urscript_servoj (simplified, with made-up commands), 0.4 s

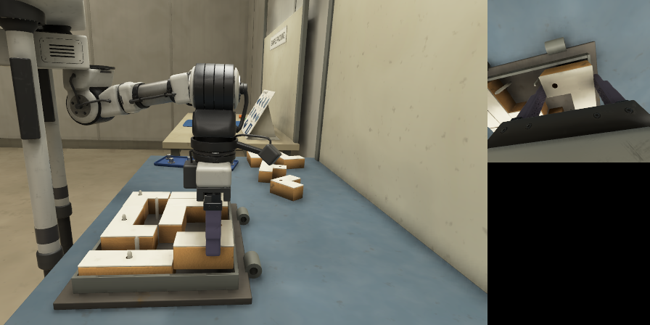R joints 35 102 94 79 78 89 -93, 401 -575 82, 0 1 -100, -35 -94 -1, 88. Torso joints 606. Base. Camera 243 -1010 316, 42 87 -25, 91 -42 3
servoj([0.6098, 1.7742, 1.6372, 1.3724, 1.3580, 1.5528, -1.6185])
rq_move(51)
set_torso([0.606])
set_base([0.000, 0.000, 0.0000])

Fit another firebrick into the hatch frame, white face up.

servoj([0.6088, 1.7632, 1.6465, 1.3773, 1.3669, 1.5393, -1.6213])
rq_move(74)
set_base([0.000, 0.000, -0.0001])
